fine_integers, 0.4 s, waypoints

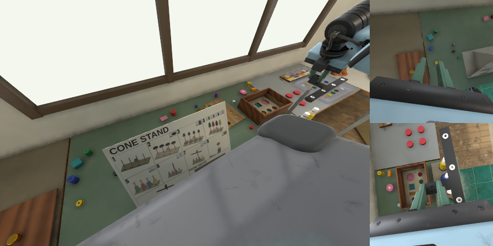R 285 -725 1103, -1 -51 -86, -100 1 1, 23. L 416 347 1124, 46 -21 -86, -43 -90 0, 26. Base. Head -30 50. Camera 153 -38 1363, 56 -32 -77, -50 -87 0
28481,-72544,110348,19139,-19229,5135,2320,41596,34728,112390,28558,-6400,7797,2615,0,0,0,-5251,8732

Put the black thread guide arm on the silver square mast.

28496,-72628,110315,19138,-19225,5111,63,41626,34652,112400,28561,-6404,7800,2615,1548,3714,-460,-5242,8732
